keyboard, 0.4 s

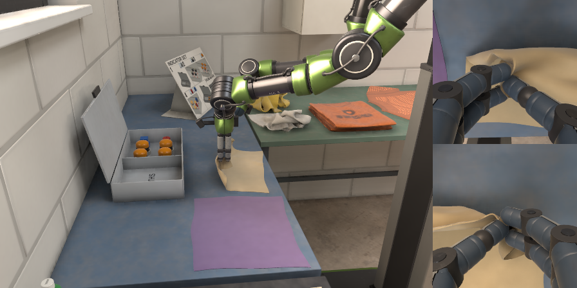R 29 500 1209, -39 92 1, 2 0 100, 0, tips 0 -5 146, 12 5 147, -12 7 147. L 20 500 1027, -1 100 0, 2 0 100, 0, tips 0 7 146, 12 -3 147, -12 -3 147. Base. Camera 594, 0 41 91, 100 1 0

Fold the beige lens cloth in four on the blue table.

R> d17 f5 s3 j10 L> d16 f5 s3
